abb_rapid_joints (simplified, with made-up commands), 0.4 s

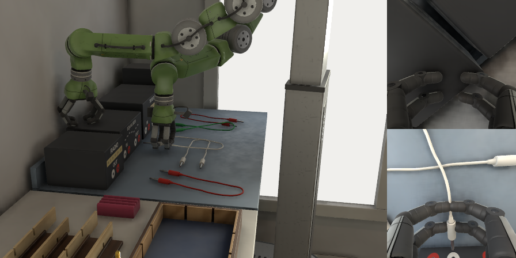R joints -59 10 17 54 150 98 112, 303 177 13, 1 0 -100, -13 99 0, 0, tips 18 -6 128, 18 4 128, -18 11 128, -18 -12 129. L joints 17 -6 52 46 155 104 -2, 524 305 109, 14 -9 -99, 66 75 3, 26, tips 18 20 129, 18 -21 128, -18 -21 130, -18 19 131. Torso joints 814. Base. Camera -242 1493 546, 30 -90 -31, -95 -32 1
T_ROB_R: MoveAbsJ [-59.0,10.2,17.3,54.1,150.1,97.6,111.6], v10, fine, tool0;
T_ROB_R: g_MoveTo 0.0;
T_ROB_R: Set_thumb [18.4,-6.0,128.1];
T_ROB_R: Set_index [18.4,3.5,128.1];
T_ROB_R: Set_middle [-18.4,10.8,127.6];
T_ROB_R: Set_ring [-18.4,-12.0,128.5];
T_ROB_L: MoveAbsJ [17.5,-5.8,51.6,45.9,154.9,103.6,-1.9], v10, fine, tool0;
T_ROB_L: g_MoveTo 25.8;
T_ROB_L: Set_thumb [18.5,20.3,128.8];
T_ROB_L: Set_index [18.4,-21.4,127.8];
T_ROB_L: Set_middle [-18.4,-20.7,130.5];
T_ROB_L: Set_ring [-18.4,19.0,130.8];
Set_torso [813.6];
Set_base [0.0,0.0,0.0];

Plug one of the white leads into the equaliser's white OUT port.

T_ROB_R: MoveAbsJ [-58.4,11.8,16.5,52.6,150.6,96.7,111.3], v20, fine, tool0;
T_ROB_R: g_MoveTo 0.5;
T_ROB_R: Set_thumb [18.4,10.7,115.2];
T_ROB_R: Set_index [18.4,-22.3,105.8];
T_ROB_R: Set_middle [-18.4,-15.8,108.3];
T_ROB_R: Set_ring [-18.4,15.5,107.8];
T_ROB_L: MoveAbsJ [17.4,-1.5,48.8,42.0,155.4,102.9,-2.7], v50, fine, tool0;
T_ROB_L: g_MoveTo 28.3;
T_ROB_L: Set_thumb [18.5,22.3,132.8];
T_ROB_L: Set_index [18.4,-20.5,133.8];
T_ROB_L: Set_middle [-18.4,-21.0,130.6];
T_ROB_L: Set_ring [-18.4,25.9,130.7];
Set_torso [812.6];
Set_base [-0.1,0.0,0.0];
